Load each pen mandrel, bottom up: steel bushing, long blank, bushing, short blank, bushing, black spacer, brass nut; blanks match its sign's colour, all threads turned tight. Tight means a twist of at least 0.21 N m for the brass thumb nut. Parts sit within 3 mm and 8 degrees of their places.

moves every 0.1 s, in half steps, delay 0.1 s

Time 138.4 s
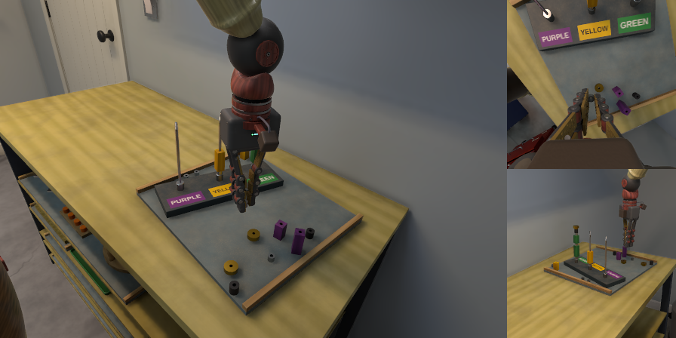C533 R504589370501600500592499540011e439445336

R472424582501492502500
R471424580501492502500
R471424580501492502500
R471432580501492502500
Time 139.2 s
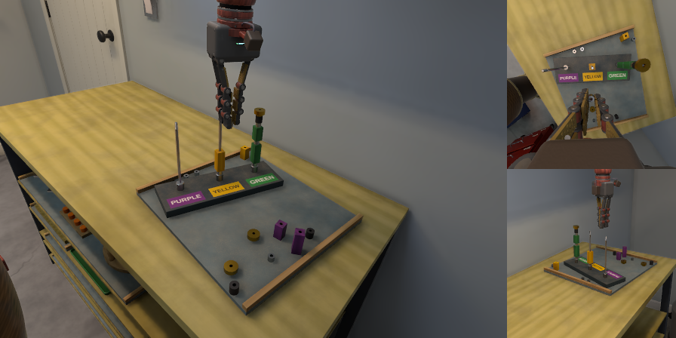C533 R493563403500600500587500549011e426437346

R472500552501498502500
R482502533
R490502519
R495500507502500499500
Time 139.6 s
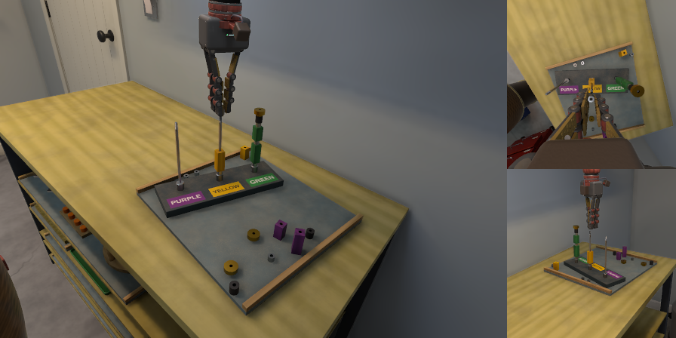C533 R488563414499600500586501550011e425438351

hold
hold
hold
hold
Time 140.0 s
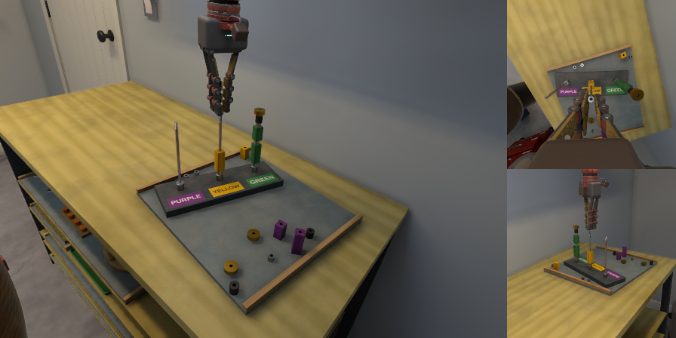C533 R487563415500600500586500550011e424439352

hold
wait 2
R500496496
hold
hold
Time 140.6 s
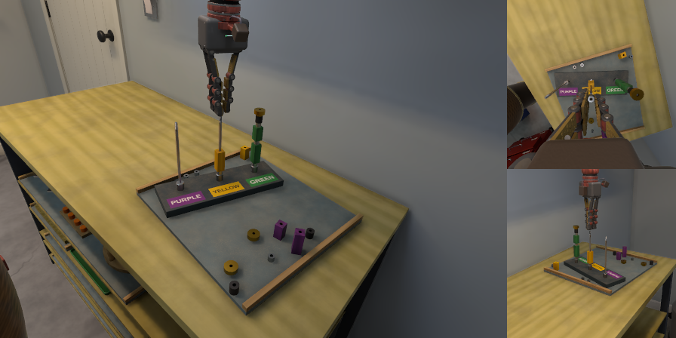C533 R487563415500600500586500550011e424439352

hold
R497498499
R497500499
R497502499499500498500
R497506499
R496506497
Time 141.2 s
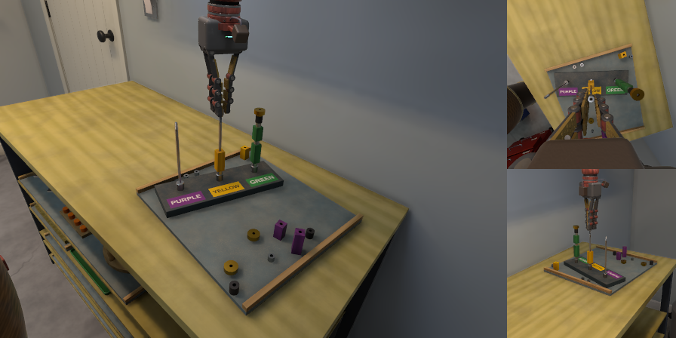C533 R488564415500600500586500550011e424439352

R496508497
R499506498
R499508498
R499506498
